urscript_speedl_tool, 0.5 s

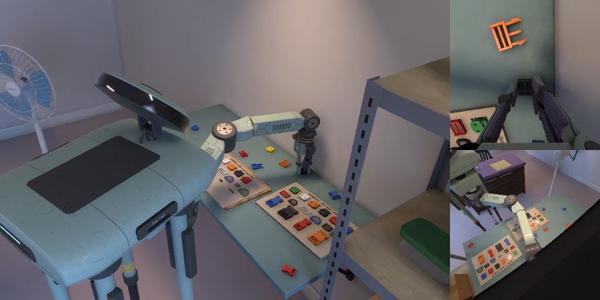R 339 1014 1379, 0 100 1, 90 -1 43, 25. Base. Camera 1042, 0 55 83, 100 0 0

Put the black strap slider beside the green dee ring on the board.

speedl(in_tool([0.020, -0.165, -0.073, 0.00, 0.00, -0.07]), a=5)
rq_move(252)
set_base([0.000, 0.000, 0.000])
